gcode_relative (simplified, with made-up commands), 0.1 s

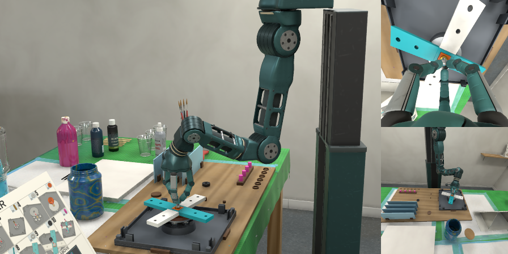R 398 99 129, 0 0 -100, -79 62 0, 12, tips 0 -13 153, 11 7 153, -14 8 153. Base. Camera 255 1608 753, 6 -97 -25, -100 -6 -3

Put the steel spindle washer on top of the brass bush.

G91 G1 X0.5 Y-0.4 Z0.0 A0.0 B0.0 C0.0 S0.0
